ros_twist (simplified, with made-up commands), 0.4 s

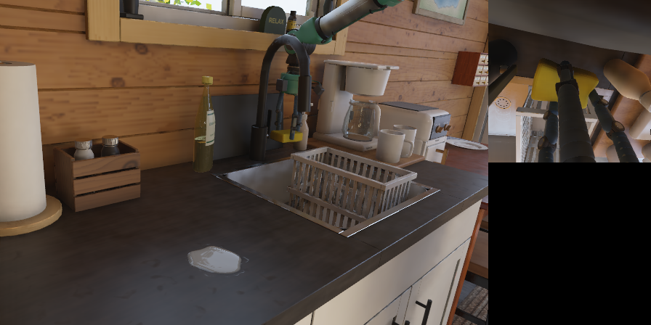R 649 -694 232, 0 -1 -100, 17 -99 1, 61. Camera 789 621 524, 0 -95 -30, -100 -3 8

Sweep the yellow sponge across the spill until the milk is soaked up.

twist: {linear: {x: 0.000, y: 0.000, z: 0.000}, angular: {x: 0.00, y: 0.00, z: 0.00}}
gripper: {position: 0.060}
